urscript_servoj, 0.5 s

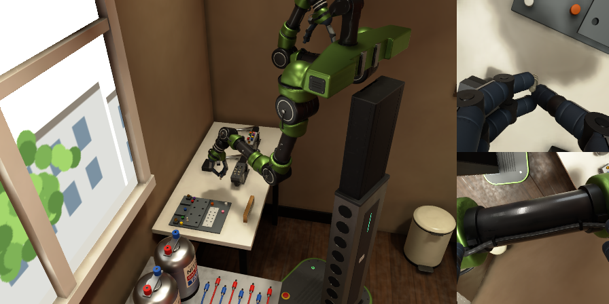R joints -5 79 126 -4 115 2, 276 -197 1626, 0 0 -100, 100 0 0, 126, tips 0 -75 146, 12 74 147, -12 74 147. L joints -8 10 90 -31 -81 -127, 551 209 988, -9 -1 -100, 68 73 -7, 0, tips 0 7 144, 12 -7 147, -12 -3 145. Torso joints 815. Base. Camera -663 1274 2261, 60 -56 -58, -71 -70 -5
servoj([-0.0915, 1.3823, 2.2019, -0.0644, 2.0011, 0.0436]) # right
rq_move(0) # right
set_thumb([0.000, -0.075, 0.146]) # right
set_index([0.012, 0.074, 0.147]) # right
set_middle([-0.012, 0.074, 0.147]) # right
servoj([-0.1404, 0.1691, 1.5781, -0.5438, -1.4137, -2.2118]) # left
rq_move(255) # left
set_thumb([0.000, 0.007, 0.144]) # left
set_index([0.012, -0.007, 0.147]) # left
set_middle([-0.012, -0.003, 0.145]) # left
set_torso([0.815])
set_base([0.000, 0.000, 0.0000])

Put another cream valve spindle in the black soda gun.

servoj([-0.0912, 1.3829, 2.2026, -0.0646, 2.0001, 0.0429]) # right
servoj([-0.3916, 0.3381, 1.3545, -0.6027, -1.5001, -1.9697]) # left
set_thumb([0.000, 0.003, 0.143]) # left
set_index([0.012, -0.001, 0.144]) # left
set_middle([-0.012, -0.002, 0.145]) # left
set_base([0.000, 0.000, -0.0007])
